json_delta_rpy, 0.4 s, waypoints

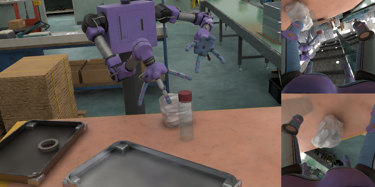R 679 -103 1005, 20 33 -92, -92 39 -5, 195, tips 0 -110 179, 146 0 157, 0 110 179, -146 0 158. L 568 228 1126, 83 -52 -20, 41 81 -41, 195, tips 0 110 179, 110 0 179, 0 -110 179, -110 0 179. Camera 2055 -862 1626, -85 38 -36, 44 90 -9

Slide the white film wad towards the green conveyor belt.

{"right": {"position": {"x": -55.8, "y": -50.2, "z": 58.8}, "rotation": {"roll": 4.4, "pitch": -12.8, "yaw": -0.1}, "thumb": {"thumb_x": 0.0, "thumb_y": -1.5, "thumb_z": -0.3}, "index": {"index_x": 0.7, "index_y": 0.0, "index_z": -0.3}, "middle": {"middle_x": 0.0, "middle_y": -0.7, "middle_z": 0.4}, "ring": {"ring_x": -0.1, "ring_y": 0.0, "ring_z": 0.3}}, "left": {"position": {"x": 5.2, "y": 3.0, "z": -8.4}, "rotation": {"roll": -9.6, "pitch": 12.5, "yaw": 7.6}, "middle": {"middle_x": 0.0, "middle_y": -0.1, "middle_z": 0.0}}}
